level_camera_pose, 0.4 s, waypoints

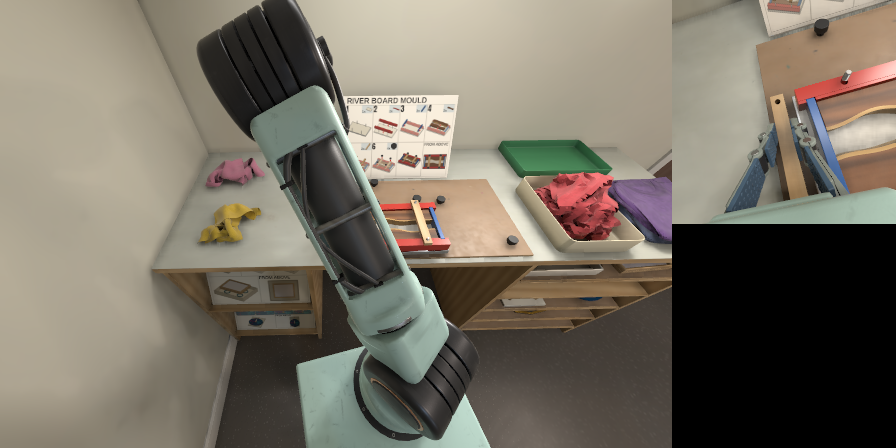R 27 633 532, -2 82 57, 100 0 3, 23. Base. Camera 669, 0 77 64, 100 0 0
R507658383498582557600500503023 B500500500

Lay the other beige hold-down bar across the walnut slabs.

R507653383498582558600500503012
